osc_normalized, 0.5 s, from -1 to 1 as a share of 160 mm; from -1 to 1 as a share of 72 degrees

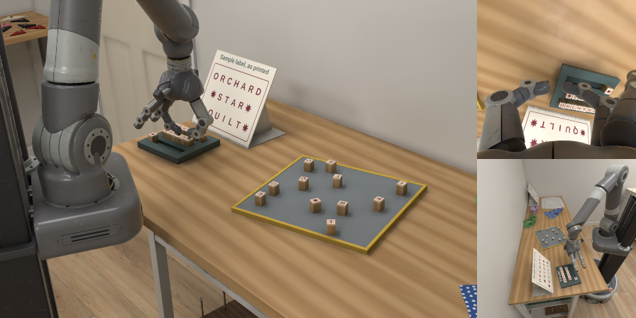R 334 310 84, -2 2 -100, -64 77 3, 21, tips 0 -23 157, 30 124 157, 0 21 161, -30 122 159. Base. Camera 45 -1201 748, 24 87 -44, 95 -30 -5

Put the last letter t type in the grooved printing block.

[0.243, -0.562, -0.001, 0.001, 0.001, -0.678, 0.72, 0.000, 0.000, 0.000, 0.000, 0.000, 0.000, 0.000, 0.000, 0.000, 0.000, 0.000, 0.000, 0.000, 0.000, 0.000]
